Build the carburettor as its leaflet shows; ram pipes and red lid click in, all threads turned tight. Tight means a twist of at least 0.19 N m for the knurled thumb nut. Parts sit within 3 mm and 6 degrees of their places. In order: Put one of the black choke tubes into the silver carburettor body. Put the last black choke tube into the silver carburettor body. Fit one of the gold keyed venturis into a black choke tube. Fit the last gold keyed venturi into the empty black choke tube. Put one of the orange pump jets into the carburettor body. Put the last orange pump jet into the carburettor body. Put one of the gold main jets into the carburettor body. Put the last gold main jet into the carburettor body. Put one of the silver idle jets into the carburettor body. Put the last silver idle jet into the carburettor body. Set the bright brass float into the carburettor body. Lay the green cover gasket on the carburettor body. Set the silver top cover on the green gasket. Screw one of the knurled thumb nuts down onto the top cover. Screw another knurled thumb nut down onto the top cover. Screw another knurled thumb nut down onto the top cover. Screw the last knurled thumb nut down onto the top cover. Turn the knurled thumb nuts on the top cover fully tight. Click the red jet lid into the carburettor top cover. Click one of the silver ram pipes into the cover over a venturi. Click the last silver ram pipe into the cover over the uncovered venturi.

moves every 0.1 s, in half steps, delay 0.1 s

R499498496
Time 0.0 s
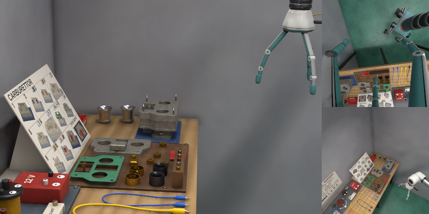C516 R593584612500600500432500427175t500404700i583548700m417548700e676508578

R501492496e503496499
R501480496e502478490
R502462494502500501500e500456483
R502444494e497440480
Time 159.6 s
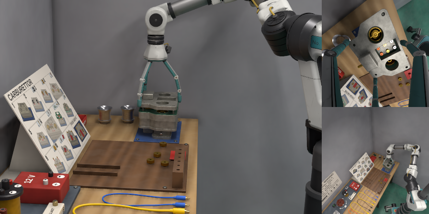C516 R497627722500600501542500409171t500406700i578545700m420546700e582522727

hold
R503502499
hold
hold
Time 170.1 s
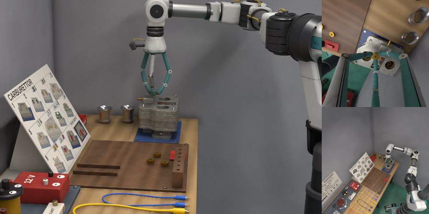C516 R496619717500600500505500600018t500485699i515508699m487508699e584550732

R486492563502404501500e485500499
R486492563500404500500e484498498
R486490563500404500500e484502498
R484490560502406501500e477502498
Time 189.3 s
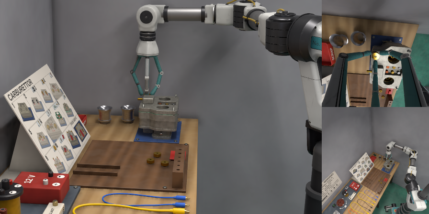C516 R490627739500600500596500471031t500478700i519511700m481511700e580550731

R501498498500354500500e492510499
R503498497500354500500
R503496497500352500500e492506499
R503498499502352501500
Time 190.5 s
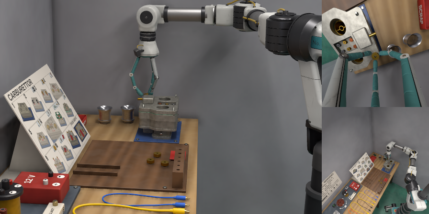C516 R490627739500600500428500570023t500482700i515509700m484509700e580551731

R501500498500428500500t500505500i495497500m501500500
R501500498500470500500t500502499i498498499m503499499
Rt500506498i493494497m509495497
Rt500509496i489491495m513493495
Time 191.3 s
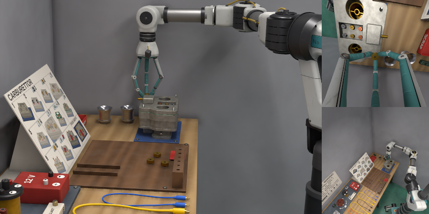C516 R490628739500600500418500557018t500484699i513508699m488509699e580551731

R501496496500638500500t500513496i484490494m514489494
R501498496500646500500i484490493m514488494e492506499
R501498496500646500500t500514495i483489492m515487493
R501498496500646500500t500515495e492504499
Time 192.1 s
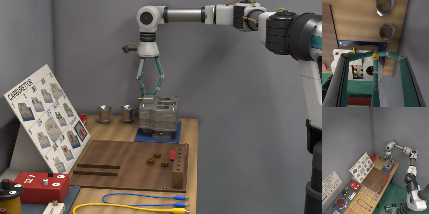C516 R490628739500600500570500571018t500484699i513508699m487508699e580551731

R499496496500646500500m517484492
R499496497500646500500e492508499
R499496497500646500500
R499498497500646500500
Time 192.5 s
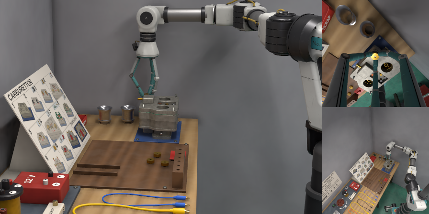C516 R490628739500600500600500491018t500484699i513508699m487508699e580551731

R499498497502648501500e490500498
R499496497502648501500
R498496499500648500500e490504498
R498496499499646502500
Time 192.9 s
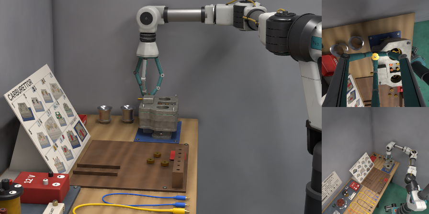C516 R490628739500600500555500417018t500484699i513508699m487508699e580550731

R498498499499646502500e492502499
R500496500500646500500m516483492e492504499
R500498500500648500500
R500498500500648500500e492500499
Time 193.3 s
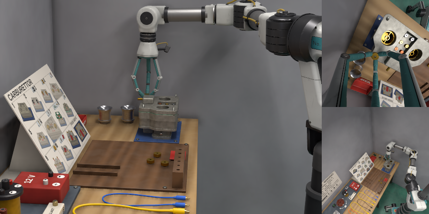C516 R490628739500600500470500405018t500484699i513508699m487507699e580550731

R500496500500648500500e492502499
R500496500500646500500
R502498501500646500500e492502499
R503496499500620500500t500509497i490493496m508492496
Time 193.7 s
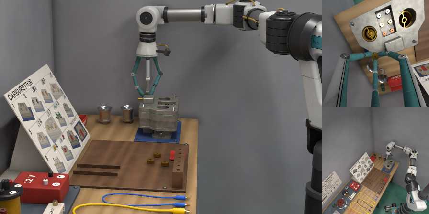C516 R490628739500600500407500463018t500484699i513508699m487507699e580550731

R503496499500574500500t500501500i500501500m500501500
R503494499500504500500t500499500i501501500m499500500
R503492499500434500500t500498500i501501500m499500500e492506499
R501492498500386500500t500498500i501501500m498500500e492510499
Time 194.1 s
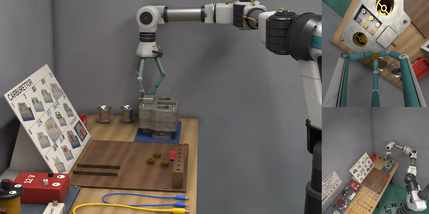C516 R490628739500600500402500479022t500482699i515510699m486508700e580549731

R501492498500362500500t500498500i502500500m498501500e490506498
R501496496500356500500t500498500i502500500m497501500e490502498
R503498497502356501500t500499500m498501500
R501496496502356501500i502501500m498501500e494504500
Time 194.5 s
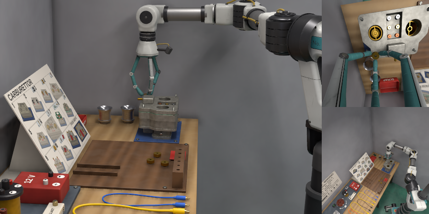C516 R490627739500600500451500413027t500479699i517510700m483509700e580550731

R503496499502356501500m498501500
R501498496500354500500t500499500m499501500e492506499
R501500496500356500500i501500500
R501498496500356500500e492508499
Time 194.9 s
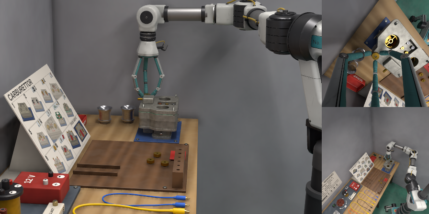C516 R490627739500600500536500407030t500479699i518511700m481510700e580550731

R501496498500356500500
R503496499500354500500e492508499
R501498498500354500500
R501498496502356501500e492506499
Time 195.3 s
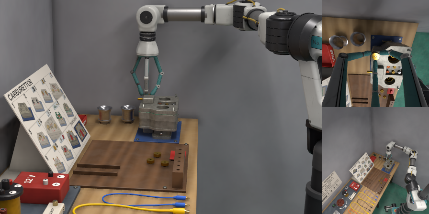C516 R490627739500600500595500468030t500478699i519511700m481511700e580551731

R501498496502356501500
R503496497500356500500e492508499
R503496499500356500500
R503498499500356500500e492504499
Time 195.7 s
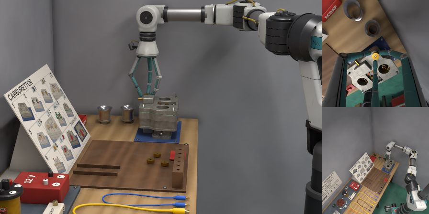C516 R490627739500600500585500552030t500478699i519511700m481511700e580551731

R501498498500356500500
R501498498500354500500e492508499
R501496498500354500500
R501498498500356500500e496508499
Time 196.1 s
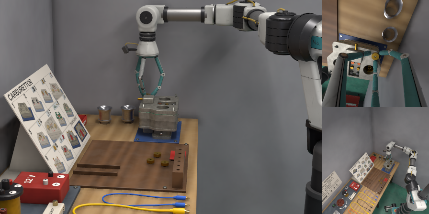C516 R490627739500600500514500599030t500478699i519511700m481511700e580551731

R503498497500356500500
R501500496500356500500t500504500i495497500m505498500e492508499
R501500498500356500500
R501502498500382500500t500504500m504497500
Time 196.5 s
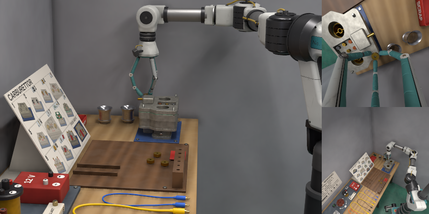C516 R490627739500600500433500574023t500481699i515509700m484509700e580552731

R501502498500428500500t500504500i495497500m500499500
Rt500501500i498499499m502499499
Rt500507497i491494496m510495496
R503498499t500512495i485490493m518491493
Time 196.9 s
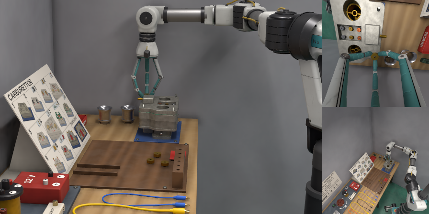C516 R490628739500600500413500550020t500482699i513508699m485508699e580551731

Rt500511496i486491494m516492494
R503496499500526500500t500511497i486490495e496508499
R503496499500572500500t500511497
R503496497500616500500i486490494e492506499
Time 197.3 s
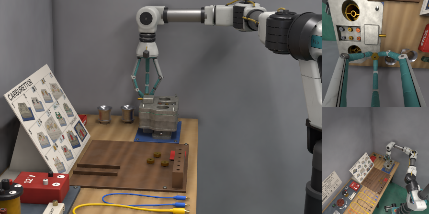C516 R490628739500600500422500563018t500483699i514507699m488509699e580551731

R501496496500638500500i484491494m513490495
R501496496500644500500e492504499
R501496496500644500500i484492494m512489495
R499496496500646500500e490504498
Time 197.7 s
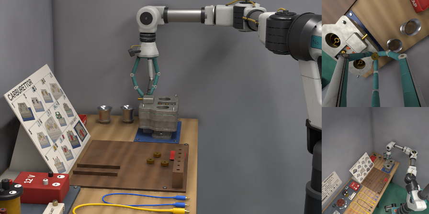C516 R490628739500600500496500600018t500483699i513507699m488509699e580551731

R499496496500646500500
R499496496500646500500t500512496i483491493m513488494e490502498
R499496496500646500500t500513496i481489492m516486493
R499496496500646500500t500515495i479488491m518485492e492506499
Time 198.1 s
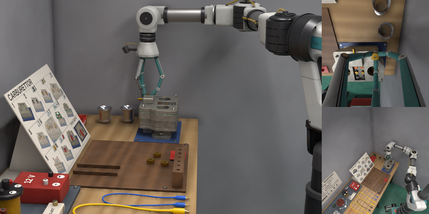C516 R490628739500600500575500567018t500484698i513508699m488509699e580551731

R499496496500646500500
R499496497499646502500i480487491
R499496497502646501500e490498498
R499498497502646501500
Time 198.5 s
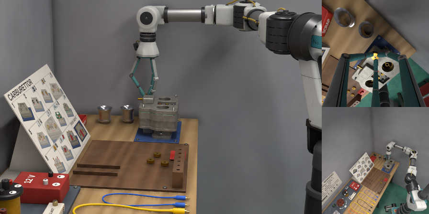C516 R490628739500600500599500484011t500487697i509507698m491508698e580550731

R499498497500646500500i485488493m513485493e492508499
R498498499500646500500t500513496i482489492m516487492
R498498499499646502500
R498498499500640500500e490500498
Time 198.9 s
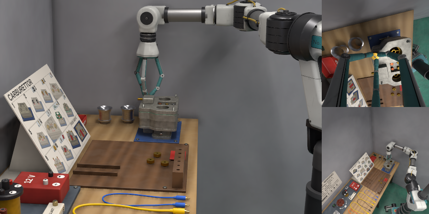C516 R490628739500600500551500414012t500486698i510507698m493509698e580550731

R498498499500628500500m514485493
R500498500500618500500
R500498500500612500500e492504499
R502498501500610500500i478490492m512483493
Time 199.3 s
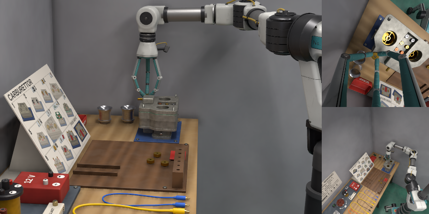C516 R490628739500600500479500402015t500485698i513506699m493511698e580550731

R502498501500610500500
R503498499500590500500i476492491m510481493
R503498499500556500500e492506499
Rm509479493
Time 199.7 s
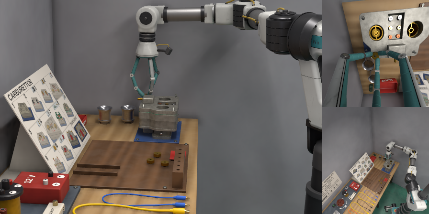C516 R490628739500600500431500428018t500484699i515506699m494512698e579550731

hold
Ri473493490m508478493
hold
Rt500509497i486497496m505491497
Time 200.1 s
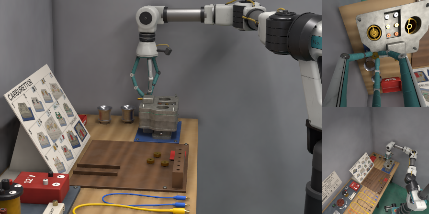C516 R490628739500600500429500429018t500484699i515506699m493512698e580550731

Rt500501500i500499500m501500500
R503496497t500499500i501500500m499500500
Rt500498500i501500500m498500500
R501486496t500498500i501501500m498499500
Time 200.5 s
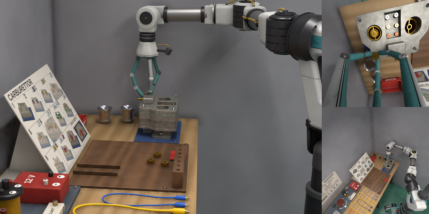C516 R490628739500600500429500429022t500481699i516507700m492515699e580550731

R501470498t500498500i502501500m498500500
R502456490500496500500t500495500i504503500m491500500
R505454474500490500500t500496500i503503499m490499500
R508466450500480500500t500499501i502503500m492498501
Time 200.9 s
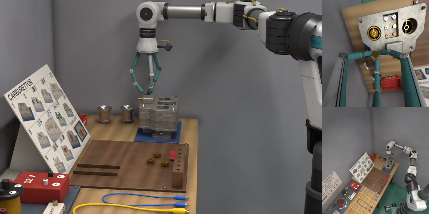C516 R490622738500600500431500428031t500477699i520509700m484514699e580549731

R510480421500468500500i500502500
R513492394500458500500e500502500
R516496376500450500500m499499500e500506500
R518500370500448500500t500499500e494510500
